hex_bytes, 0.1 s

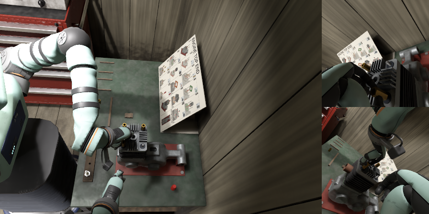R -40 716 145, 7 98 20, 34 -21 91, 14, tips 14 20 91, 14 58 92, 6 36 62. L -34 752 301, 3 100 4, -73 5 -68, 5, tips 14 -26 90, 15 -51 92, 6 -37 62. Base. Camera 1797, 11 85 52, 99 -13 0

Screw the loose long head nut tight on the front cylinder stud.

8007F87FF800800800D368008008008008008008008008008058077FB80680A7E0EB0800800800800800800800800800800800800
